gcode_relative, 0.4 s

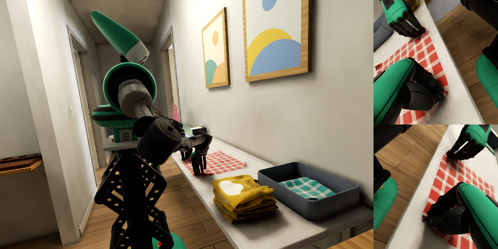R 288 -123 21, 0 -1 -100, 7 100 -1, 0, tips 16 41 125, 23 53 126, 5 50 126, -13 50 122, -28 52 110. L 287 120 22, 1 -1 -100, -7 100 -1, 0, tips 15 -41 125, 21 -53 126, 5 -49 127, -13 -47 122, -28 -49 109. Base. Camera 18 -945 408, 28 95 -16, 95 -29 -9

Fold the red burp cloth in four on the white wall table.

T1 G91 G1 X0.2 Y-5.1 Z0.5 A0.5 B0.0 C0.5 S32.9
T1 M100 (thumb) -2.6 -33.8 8.2
T1 M100 (index) 0.5 23.1 3.1
T1 M100 (middle) -0.3 18.7 0.5
T1 M100 (ring) 0.8 12.9 -0.3
T1 M100 (little) 1.7 14.1 -1.1
